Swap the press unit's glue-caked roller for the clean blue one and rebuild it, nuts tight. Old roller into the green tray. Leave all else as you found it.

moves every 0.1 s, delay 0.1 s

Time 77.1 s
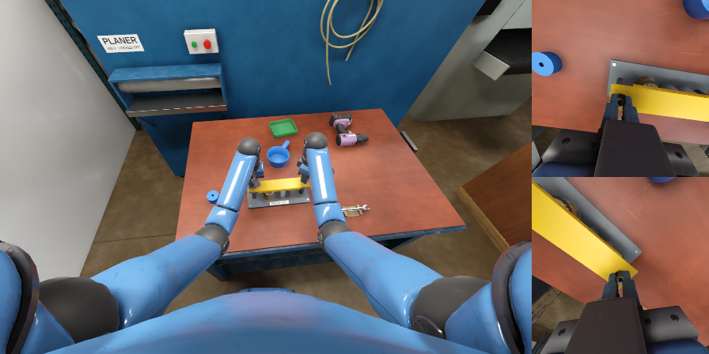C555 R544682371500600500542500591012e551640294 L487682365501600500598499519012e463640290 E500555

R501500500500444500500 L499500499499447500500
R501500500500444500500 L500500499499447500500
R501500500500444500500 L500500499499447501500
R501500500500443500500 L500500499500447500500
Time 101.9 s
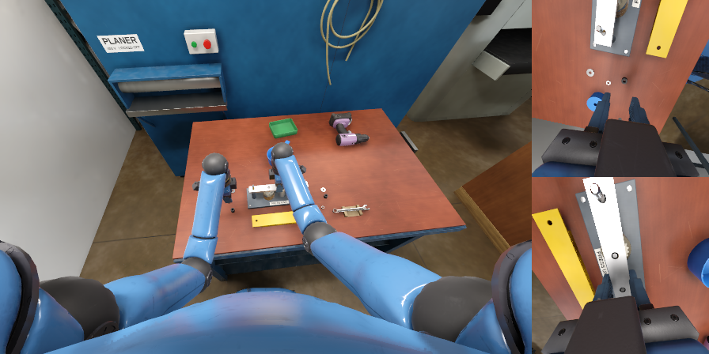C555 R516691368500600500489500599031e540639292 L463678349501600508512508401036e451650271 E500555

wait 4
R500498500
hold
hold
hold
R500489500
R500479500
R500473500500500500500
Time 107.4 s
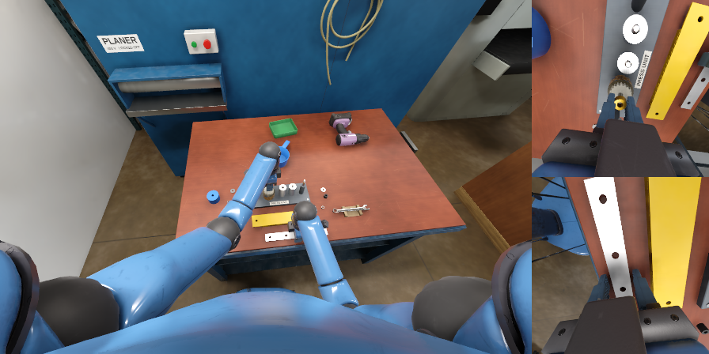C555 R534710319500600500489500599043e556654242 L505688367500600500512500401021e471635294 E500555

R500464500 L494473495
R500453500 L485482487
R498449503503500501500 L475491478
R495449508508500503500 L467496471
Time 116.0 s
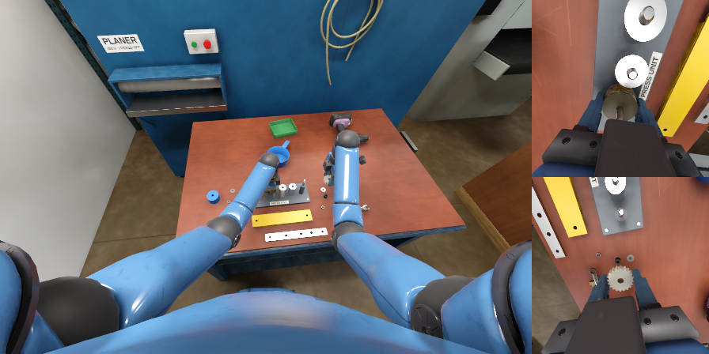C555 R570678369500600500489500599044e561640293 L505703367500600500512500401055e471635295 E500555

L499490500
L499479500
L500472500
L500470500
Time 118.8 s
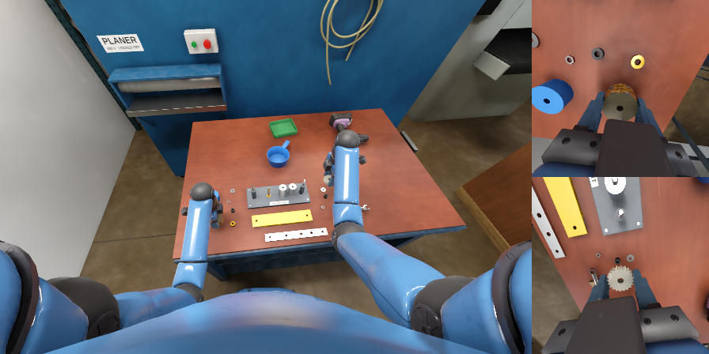C555 R570678369500600500489500599044e561640293 L447705333500600500512500401055e447654254 E500555

L500506500
hold
hold
hold
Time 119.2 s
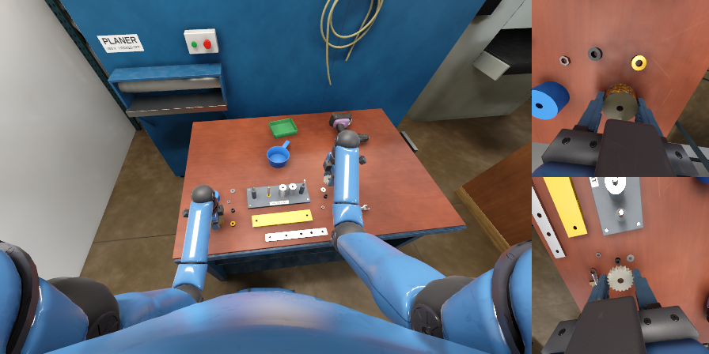C555 R570678369500600500489500599044e561640293 L447708333500600500512500401055e447654253 E500555

L500500499500500500511
hold
hold
hold
L500499500
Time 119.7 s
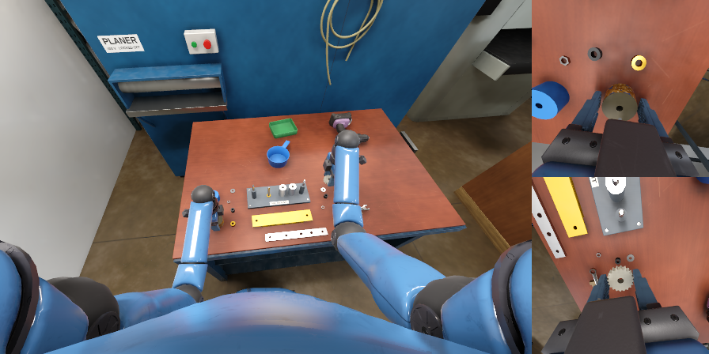C555 R570678369500600500489500599044e561640293 L447708334500600500512500401066e447654254 E500555

L500494500
L500489500
L500485500
L500483501
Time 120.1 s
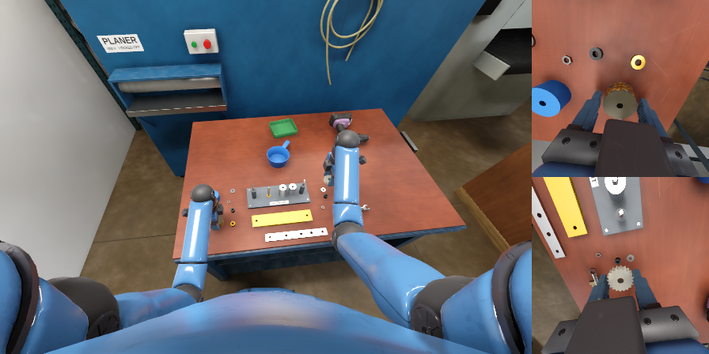C555 R570678369500600499489500599044e561640293 L447705333500600500512500401066e447654254 E500555

L498484506
L496487513500500500503
L492493528
L489498542499500500506
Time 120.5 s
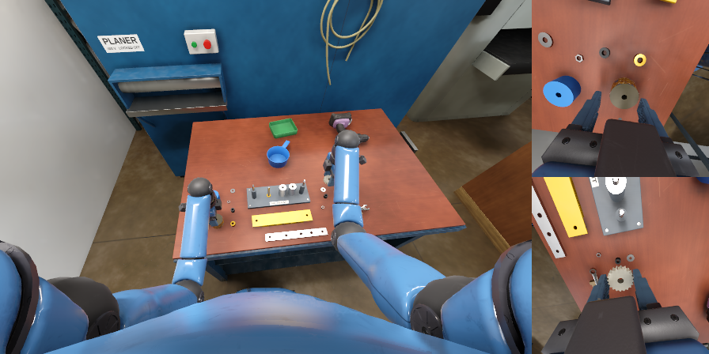C555 R570678369500600500489500599044e561640293 L446699337500600501512501401066e447653258 E500555

L487500549
L486500548500500500507
L489499539
L492498528
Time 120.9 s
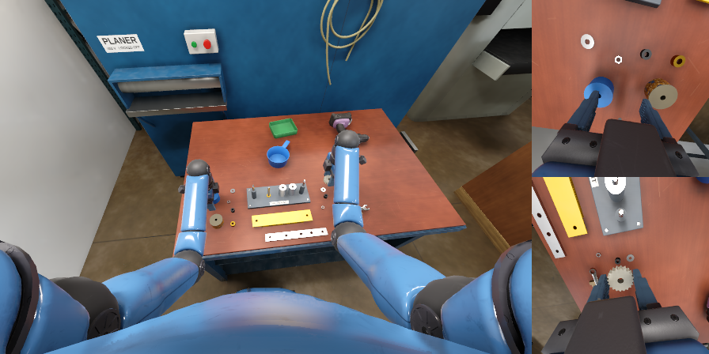C555 R570678369500600500489500599044e561640292 L440698356500600499512499401074e445648277 E500555

L496499514
hold
hold
hold
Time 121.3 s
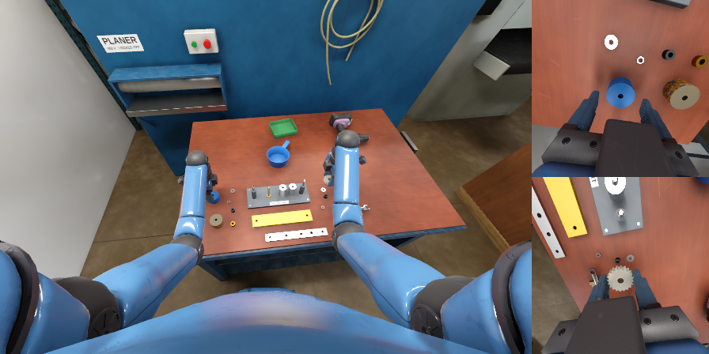C555 R570678369500600499489501599044e561640293 L438698364500600499512499401074e444644285 E500555

L500503500
L500508500
L500515499
L500519499
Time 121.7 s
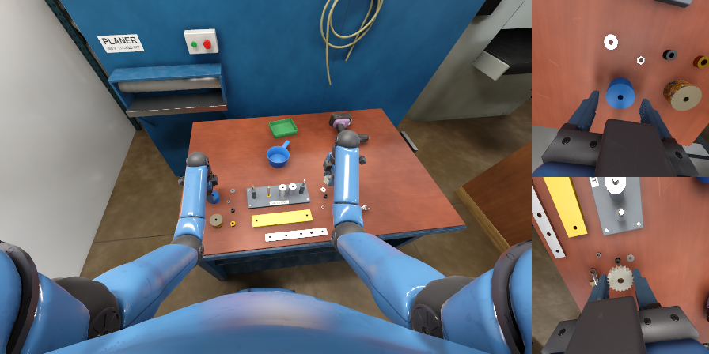C555 R570678369500600500489500599044e561640293 L438700364500600500512500401074e444645284 E500555

L500516499
L500512500
L500506500
hold
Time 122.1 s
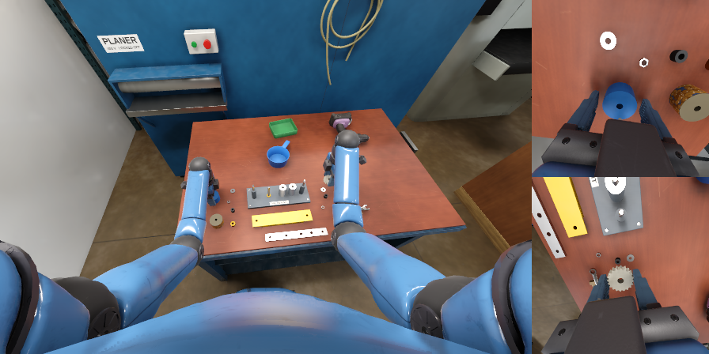C555 R570678369500600500489500599044e561640293 L438707364500600500512500401074e444645284 E500555

hold
L500500500500500500460
L500500500500500500460
L500499500500500500460
L500499500500500500460
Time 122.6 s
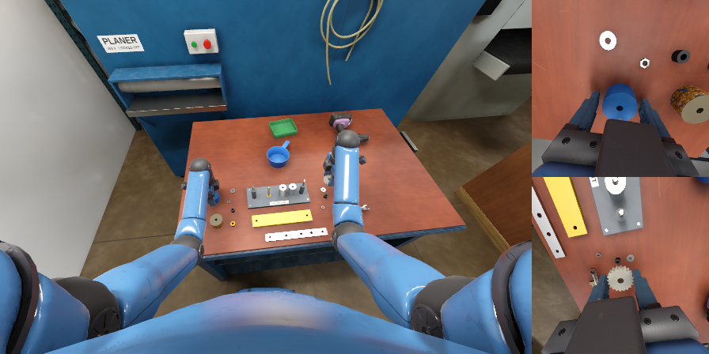C555 R570678369500600500489500599044e561640293 L438708364500600500512500401064e444645284 E500555

L500500500500500500490
L500499500501500500490
L500499499501500500490
hold
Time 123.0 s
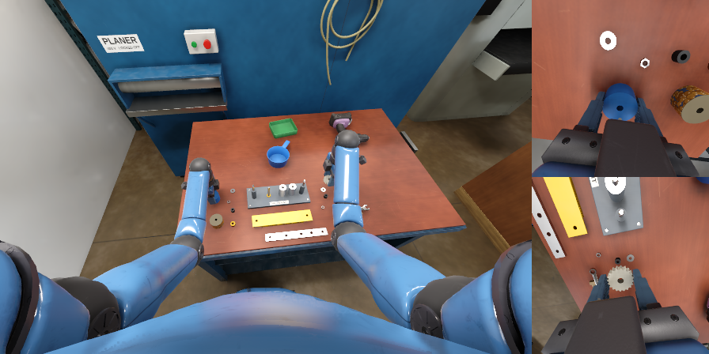C555 R570678369500600500489500599044e561640293 L438708364500600500512500401055e444645284 E500555

L500500500
hold
hold
hold
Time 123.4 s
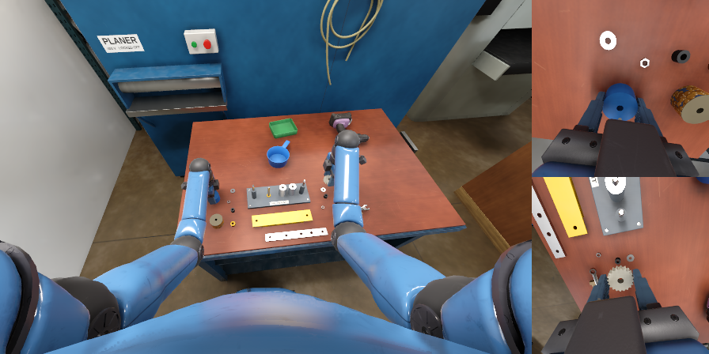C555 R570678369500600500489500599044e561640293 L438708364500600500512500401055e444645284 E500555

hold
L500486500
L500471500
L500459499
L501452499
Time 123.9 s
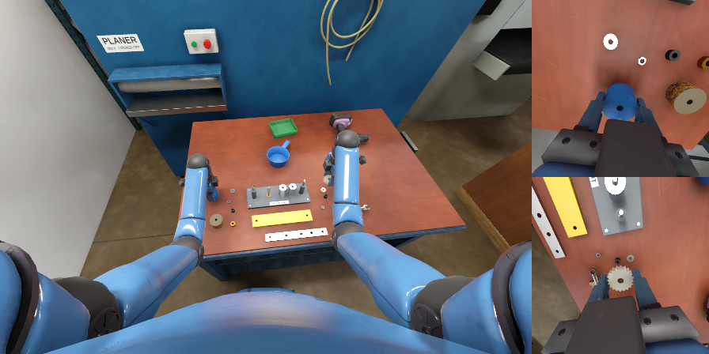C555 R570678369500600499489501599044e561640293 L438699364500600501512501401055e444645284 E500555

L502450500
L507452501
L521464502502500500500
L535478503504500500500
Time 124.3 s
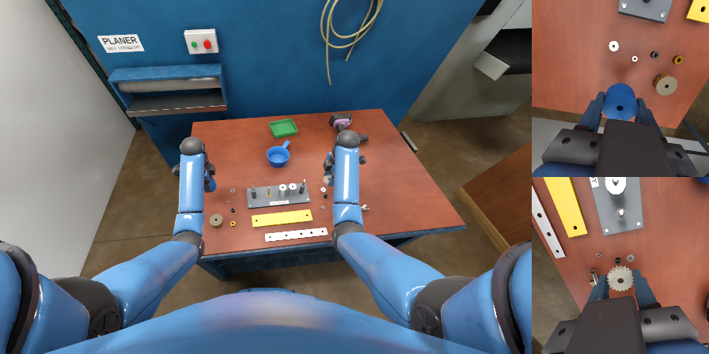C555 R570678369500600500489500599044e561640293 L441678364500600502512502401055e445644287 E500555

L545489502
L550496501500500499500
L551499502499500499500
L551499502498500499500
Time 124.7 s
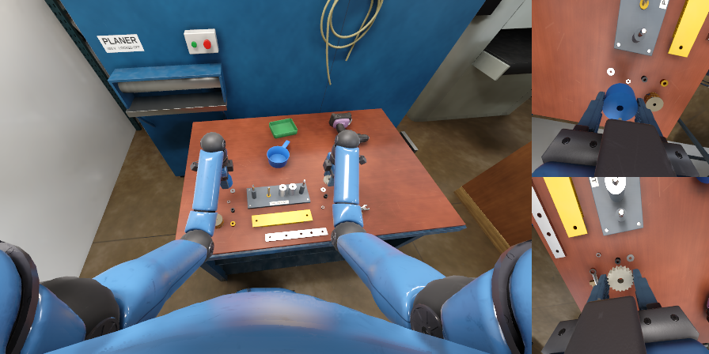C555 R570678369500600500489500599044e561640293 L461674365500600504512504401055e451643288 E500555

L551499501497500500500
L551499501497500500500
L550499501
L550499502
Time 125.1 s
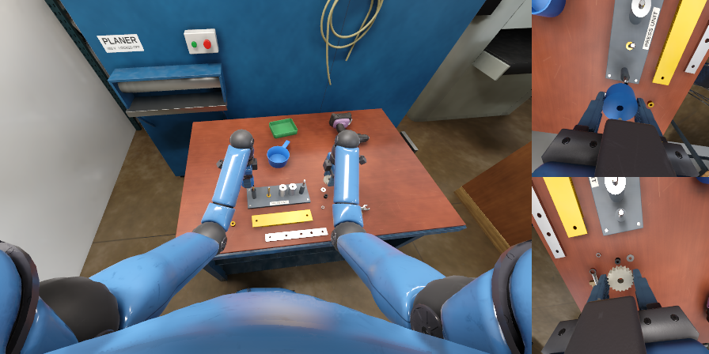C555 R570678369500600499489501599044e561640293 L484674366500600500512500401055e461639292 E500555

L547500502
L540503501
L525512500
L510520500
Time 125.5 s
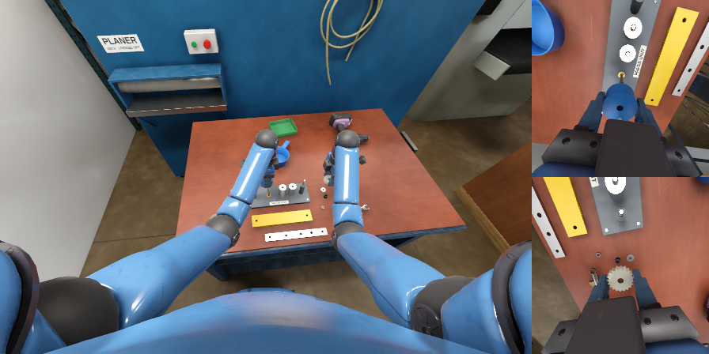C555 R570678369500600500489500599044e561640293 L503676367500600500512500401055e470635296 E500555

L502520500
L500514500
L499507499
hold
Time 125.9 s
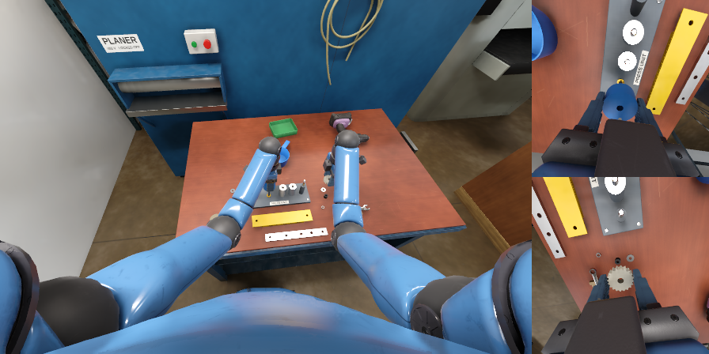C555 R570678369500600499489501599044e561640293 L505684367500600500512500401055e471635295 E500555

hold
hold
L500504500
L500509500
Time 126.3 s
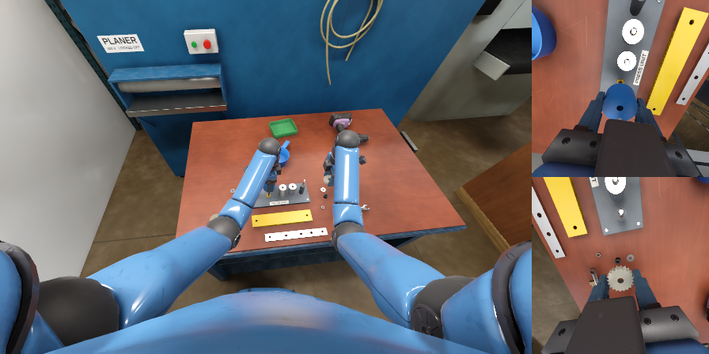C555 R570678369500600500489500599044e561640293 L504684367500600500512500401055e471635295 E500555

L500515500
L500519500
L500521500
L500521500
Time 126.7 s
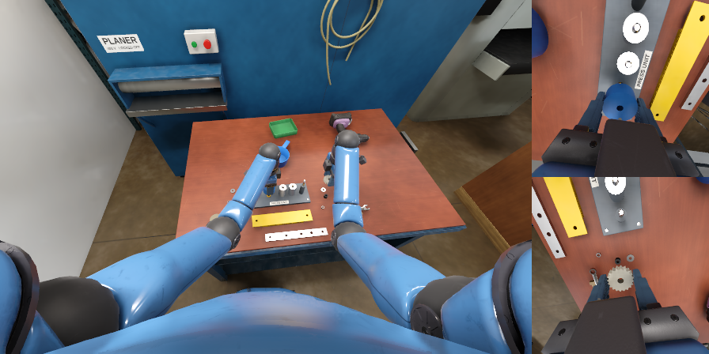C555 R570678369500600500489500599044e561640293 L505692367500600500512500401055e471635294 E500555

L500521500
L500519500
L500514500
L500510499
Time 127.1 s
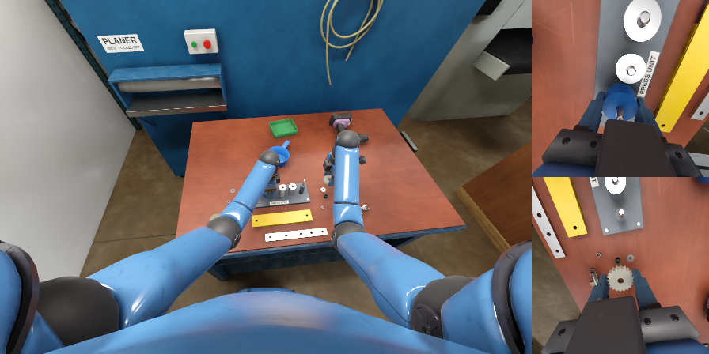C555 R570678369500600500489500599044e561640293 L504701367500600500512500401055e471635295 E500555

hold
L500501500
hold
hold
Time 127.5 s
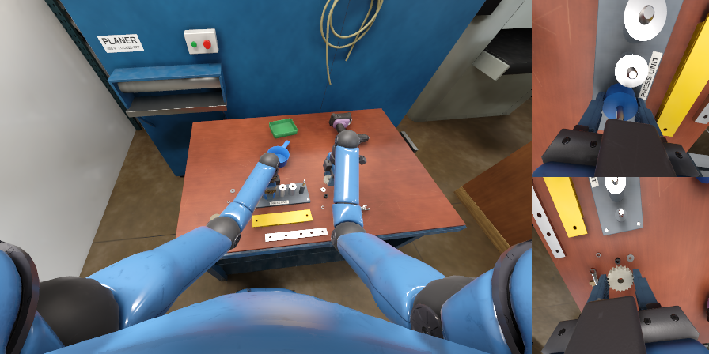C555 R570678369500600500489500599044e561640293 L504703367500600500512500401055e471635295 E500555

L500499500500500500512
hold
hold
hold
R498499500 L500498499
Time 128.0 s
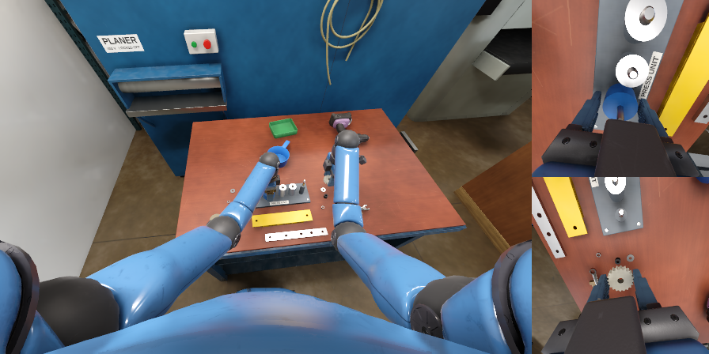C555 R570678369500600500489500599044e561640293 L505703367500600500512500401067e471635295 E500555

R486499499 L500486499
R472500499 L500471499
R459500498 L499458499
R450499498 L496452497500500500494
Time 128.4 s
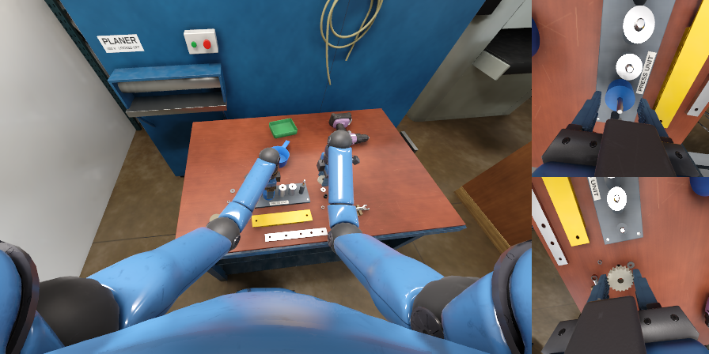C555 R561678369500600500489500599044e558640292 L504694367500600500512500401067e470635294 E500555

R447499498 L485460488
R448499498 L474473478500500500488
R448499498 L466487470
R448499497 L461496466502500500493
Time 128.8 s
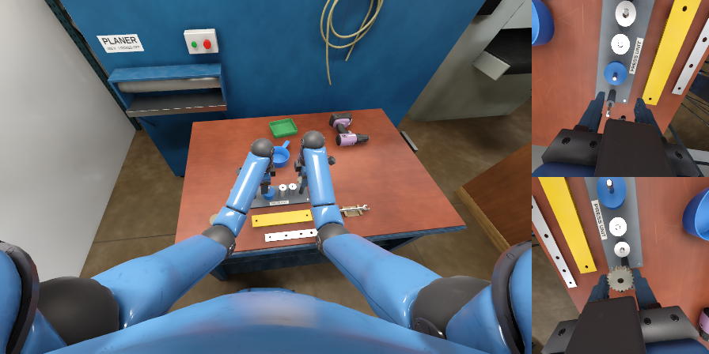C555 R538678368500600499489501599044e549641292 L497679360501600501512501401055e467639290 E500555

R448500497 L459500465504500499500
R448500498 L458500465506500498493
R451500498 L458501465506500499500
R457502498 L460504465503500500496
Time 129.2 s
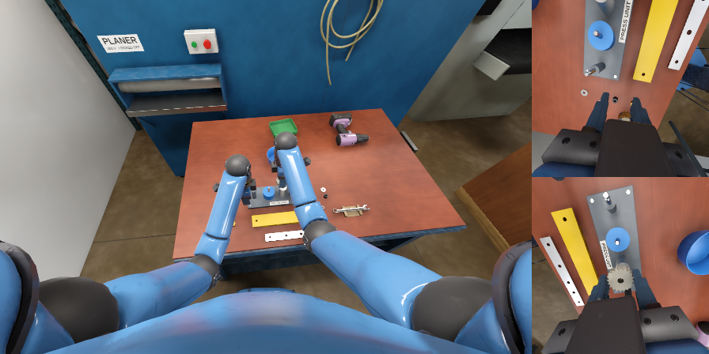C555 R515678367500600499489501599044e540638293 L479678345503600509512508401041e457649272 E500555

R473512499 L466516469497500501500
R488521500 L473529475492500503500
R497521500 L485541485492500503500
R501516500 L495546494495500502500
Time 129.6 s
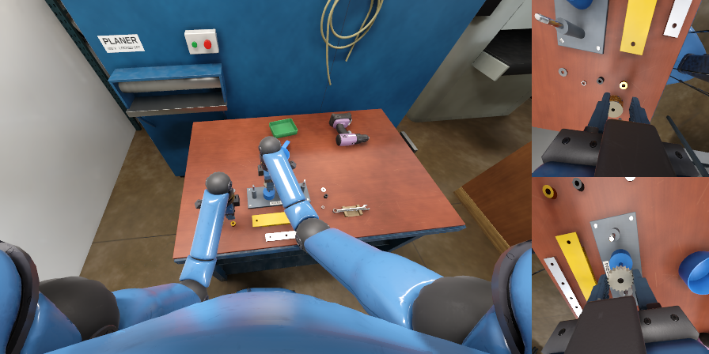C555 R505684367500600499489501599044e535637295 L466687333501600503512503401037e451653257 E500555

R501508500 L499538498497500501500
R501502500 L500525499
L499512500
hold
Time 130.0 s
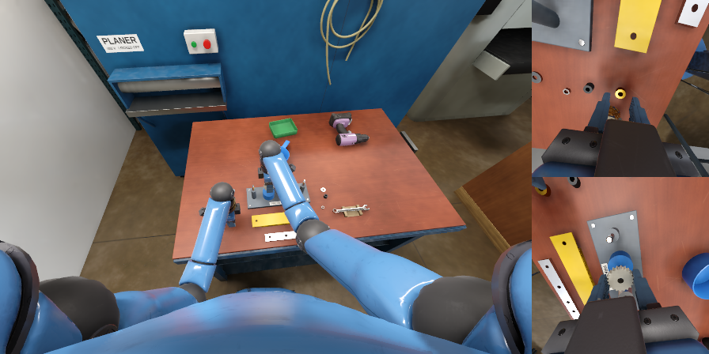C555 R505688367500600499489501599044e535637293 L465702331500600499512499401037e449654254 E500555

L500499500
hold
R500500500
R500505500 L500503500
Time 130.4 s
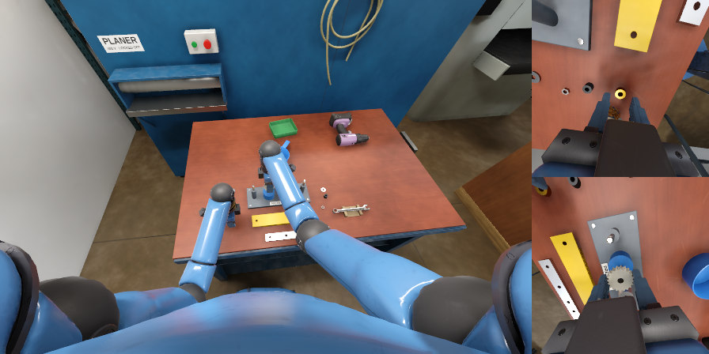C555 R505688367500600500489500599044e535637294 L465702332500600500512500401037e449654254 E500555

R500510500 L499508499
R500516499 L499513499
R500519499 L500517499
R500516500 L500516499
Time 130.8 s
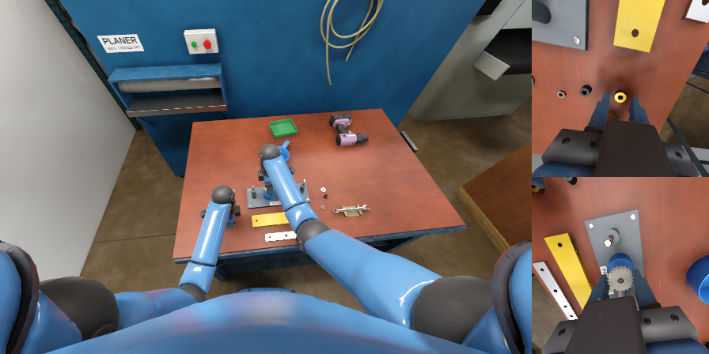C555 R505693367500600499489501599044e535637293 L464707332500600500512500401037e449654254 E500555

R500511500 L500512500
R500505500 L500506500
hold
hold
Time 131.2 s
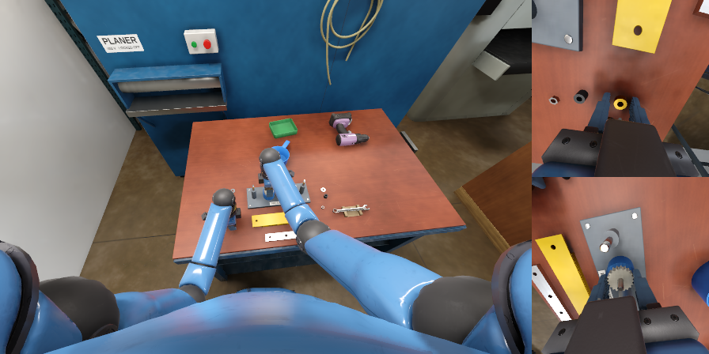C555 R505697367500600500489500599044e535637293 L464711332500600500512500401037e449654253 E500555

L500500500500500500464
hold
hold
hold
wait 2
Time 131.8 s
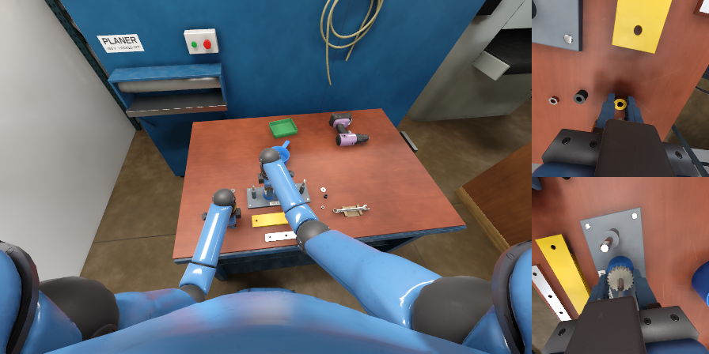C555 R505697367500600500489500599044e535637293 L464711332500600500512500401021e449654253 E500555

hold
hold
R500500500500500500511
hold
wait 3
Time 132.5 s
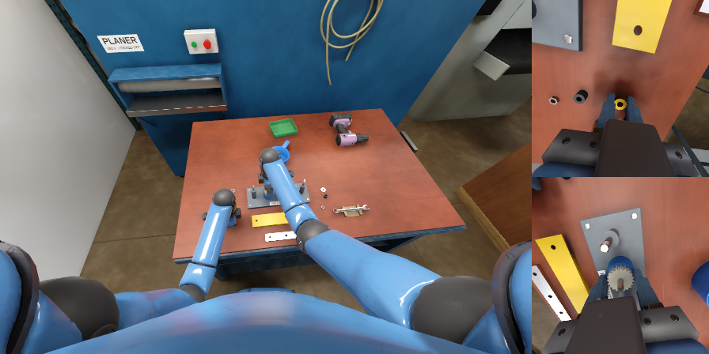C555 R505697367500600500489500599055e535637293 L464711332500600500512500401021e449654253 E500555

hold
R500492499 L500492499
R500478500 L500480499
R502466498 L500467500
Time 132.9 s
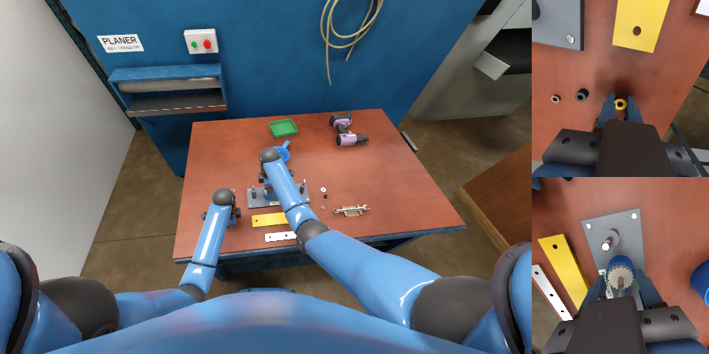C555 R505695367500600499489501599055e535637293 L464709331500600500512500401021e449654253 E500555

R506460493 L500456500
R515468483 L501451501502500499500
R525484471 L503450503507500499500
R532498463501500500497 L510457510508500499500
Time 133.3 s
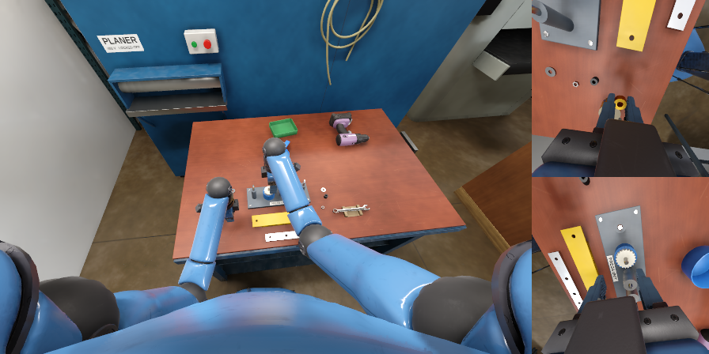C555 R509680362500600500489500599055e537639290 L465689332501600503512503401021e450654255 E500555

R535504460502500501500 L521470519506500498500
R536506460502500501500 L531483527
R536507461503499500500 L536494531499500499500
R536508461502500500497 L538499533496500500500
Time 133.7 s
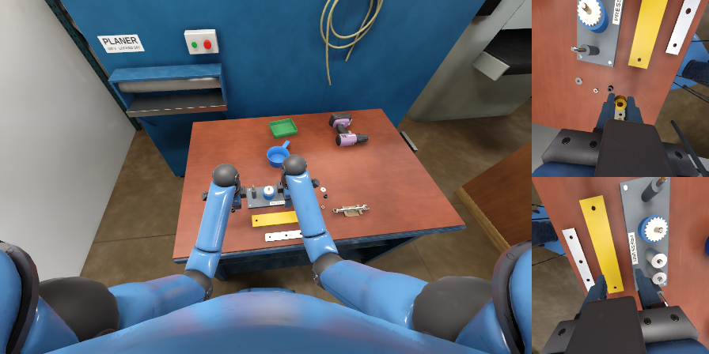C555 R524681345498600504489496599052e546649274 L475678342503599510512510401021e453652263 E500555

R536508461501500500500 L538500532494500501500
R534509461499500499500 L537499531494500502500
R533512462497500498500 L537499531496500501500
R526521470496500498500 L536500530498500500500
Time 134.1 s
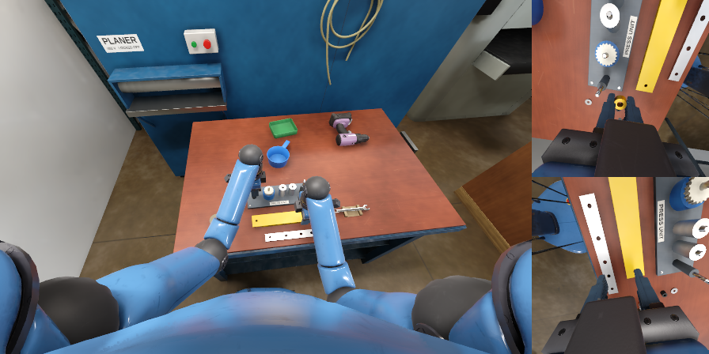C555 R540685327499600505489495599049e553654253 L492678355500600501512501401021e462645282 E500555

R513534483496500499500 L533501528
R505538493497500499500 L524507522
R501530497 L512518512
R499518500 L504522504
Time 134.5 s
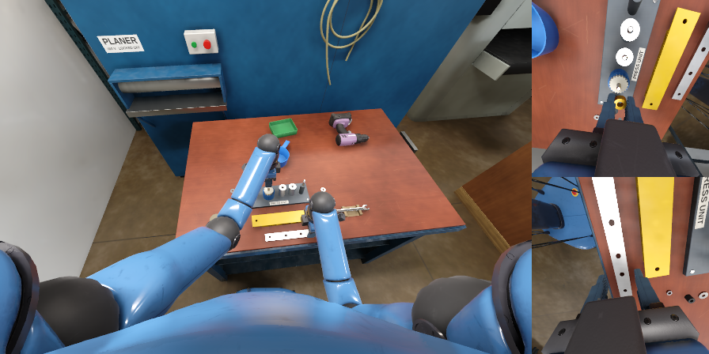C555 R545699321500600500489500599049e555654243 L504680366500600499512500401021e470635295 E500555

R499507500500500500500 L500518500
L499511499
hold
hold
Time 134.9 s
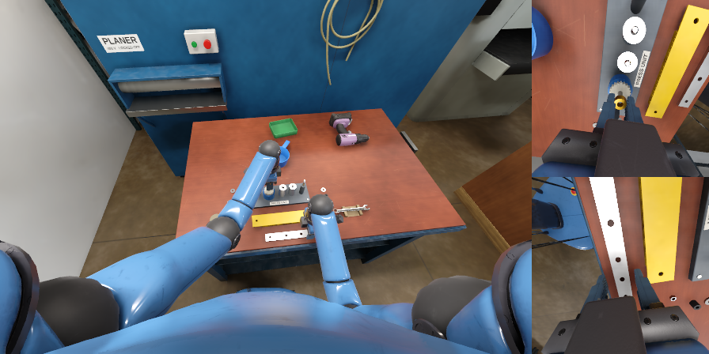C555 R545702321500600500489500599049e556654243 L505687367500600500512500401021e471635295 E500555

hold
hold
R490503499 L500504500
R480506497 L500508500
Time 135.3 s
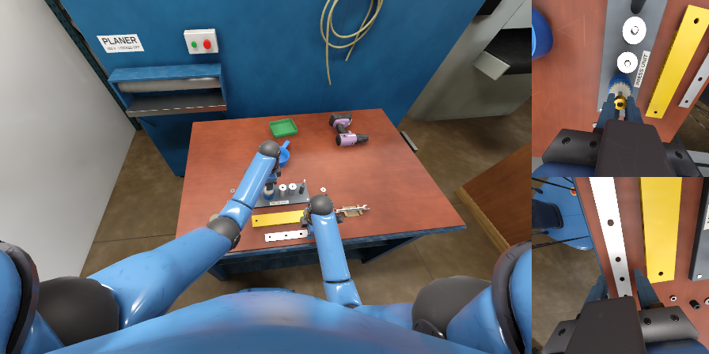C555 R545702321500600500489500599049e555654242 L505688367500600500512500401021e471635294 E500555

R477507497 L500511500
R478508497 L499513500
R485510498500501501500 L500512500
R494511499 L500509500
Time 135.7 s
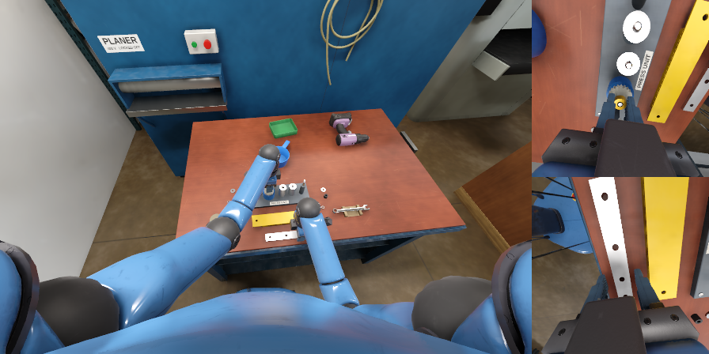C555 R535706320501600500489500599049e556654243 L505693367500600500512500401021e471635295 E500555

R499511500
R500511500
R500506500 L500500500
hold
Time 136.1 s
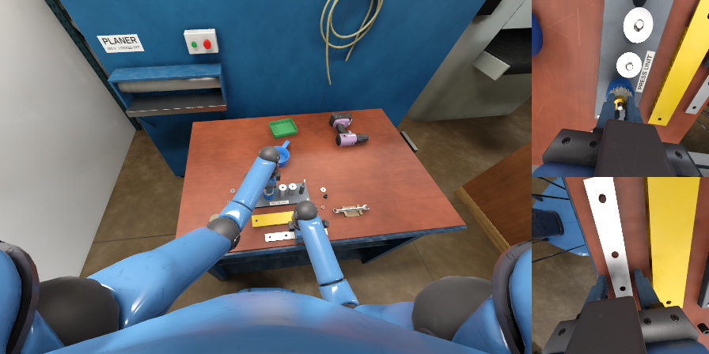C555 R534711320500600500489500599049e555654243 L504695367500600500512500401021e471635294 E500555

hold
R500500500500500500460
R500500500500500500460
R500500500500500500460
hold
R500499500500500500460
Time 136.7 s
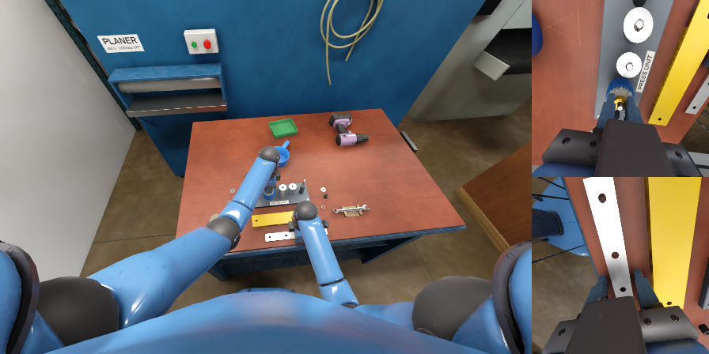C555 R534711320500600500489500599041e556654243 L504695367500600500512500401021e471635294 E500555

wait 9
L500500500500500500511
hold
hold
hold
hold
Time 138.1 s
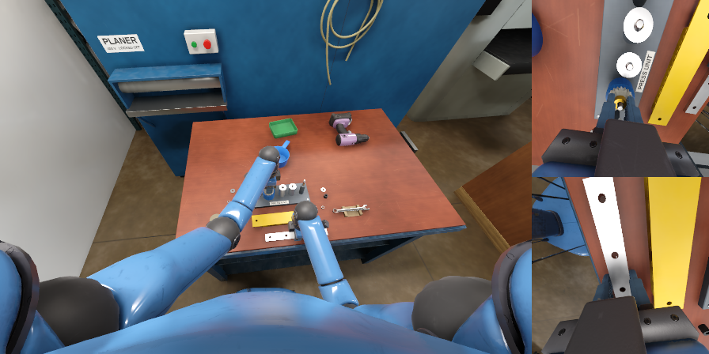C555 R534711320500600500489500599032e556654243 L504695367500600500512500401021e471635294 E500555

hold
R499491500 L500492499
R499478500 L500480499
R500465500 L499469499
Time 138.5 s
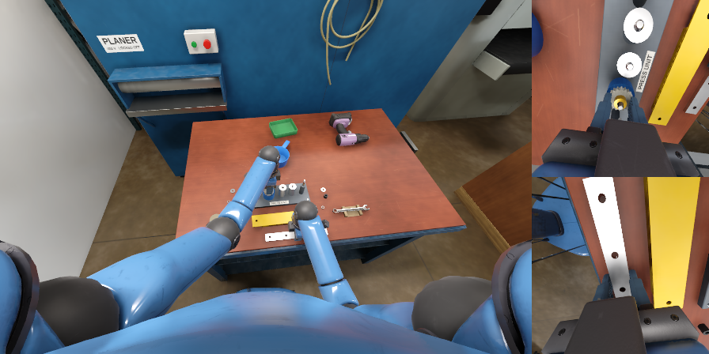C555 R534710320500600500489500599032e556654242 L504693367500600500512500401032e471635294 E500555

R500455500 L498463499500498500500
R499450502502500500500 L491470496500490501500
R498450506507500502500 L480484491500478501500
R494459517509500503500 L469496485499467500500
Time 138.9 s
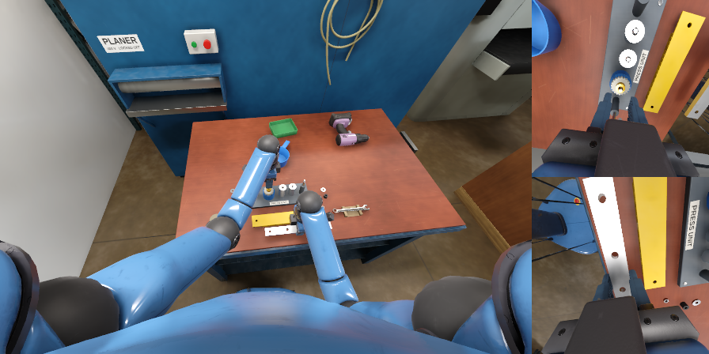C555 R534691320500600502489498599032e555654245 L503679366500600500519500402032e470636294 E500555

R487472531507500502500 L460500482499458500500
R483484542 L456501481501453499500
R482491547 L454501481503452498500
R481494548499499500500 L455501481503452498500
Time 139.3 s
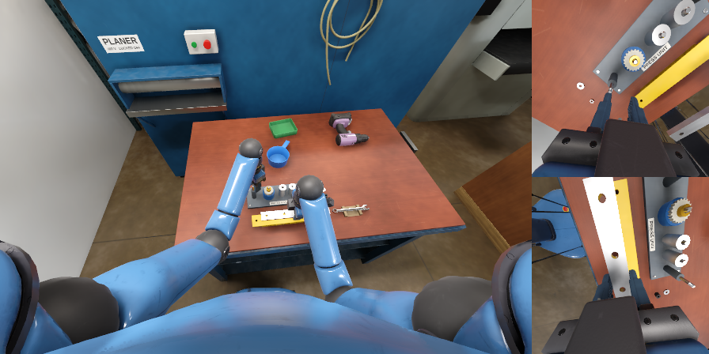C555 R529678333497599511490489599032e551654257 L486678359501600501572500430032e461643286 E500555

R482495546497499499500 L456501481503452498500
R483495545495500498500 L462508482500458499500
R483495544493500498500 L471522485495469500500
R485496540494500498500 L482534491494481501500
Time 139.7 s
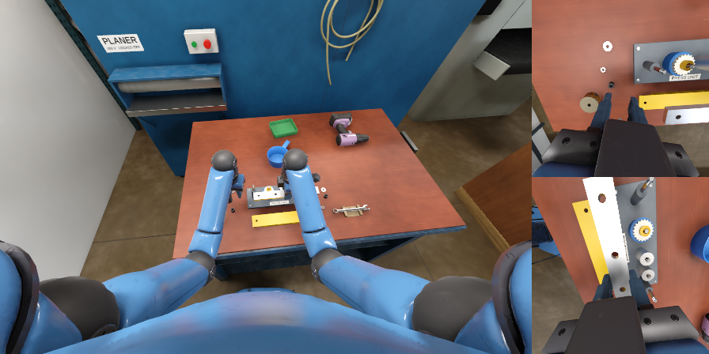C555 R521676354498600506489494599032e544647279 L468680350501600505600499494032e453649273 E500555

R488499532497500499500 L493542496497491501500
R492504520 L499539499
R497509508 L501528499
R500508500 L501515498
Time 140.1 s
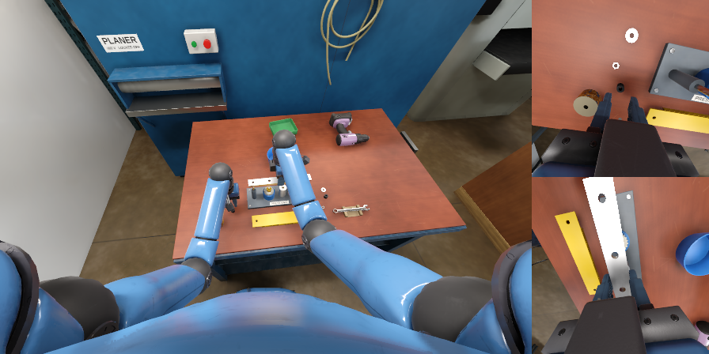C555 R516677367500600499489501599032e539638293 L463697348500600500599500512032e451650269 E500555

R501503498 L500505498
hold
hold
L500500501
